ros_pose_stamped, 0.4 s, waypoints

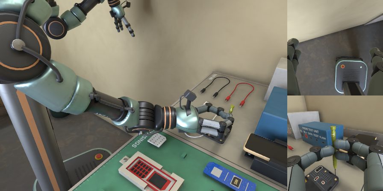R 338 -518 89, 85 -53 -1, -53 -85 1, 0, tips 0 -10 130, 12 6 131, -12 7 131. L 439 242 161, 37 0 -93, 0 -100 0, 126, tips 0 75 145, 12 -74 147, -12 -74 147. Base. Camera -73 -733 398, 47 72 -51, 84 -54 0
right_pose: {position: {x: 0.3381, y: -0.5179, z: 0.0892}, orientation: {x: 0.684, y: -0.194, z: 0.675, w: 0.198}}
right_gripper: {position: 0.0000}
right_thumb: {thumb_x: 0.0000, thumb_y: -0.0098, thumb_z: 0.1302}
right_index: {index_x: 0.0115, index_y: 0.0064, index_z: 0.1313}
right_middle: {middle_x: -0.0115, middle_y: 0.0067, middle_z: 0.1314}
left_pose: {position: {x: 0.4391, y: 0.2416, z: 0.1611}, orientation: {x: -0.982, y: 0.000, z: -0.189, w: 0.002}}
left_gripper: {position: 0.1261}
left_thumb: {thumb_x: 0.0000, thumb_y: 0.0751, thumb_z: 0.1454}
left_index: {index_x: 0.0115, index_y: -0.0741, index_z: 0.1465}
left_middle: {middle_x: -0.0115, middle_y: -0.0741, middle_z: 0.1465}
base: {forward: 0.0000, left: 0.0000, turn_left: 0.000}

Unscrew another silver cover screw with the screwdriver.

right_pose: {position: {x: 0.3341, y: -0.5196, z: 0.0874}, orientation: {x: 0.568, y: -0.432, z: 0.552, w: 0.431}}
right_thumb: {thumb_x: 0.0000, thumb_y: 0.0064, thumb_z: 0.1210}
right_index: {index_x: 0.0115, index_y: -0.0115, index_z: 0.1163}
right_middle: {middle_x: -0.0115, middle_y: -0.0123, middle_z: 0.1151}
left_pose: {position: {x: 0.4395, y: 0.2419, z: 0.1607}, orientation: {x: -0.982, y: 0.000, z: -0.189, w: 0.002}}
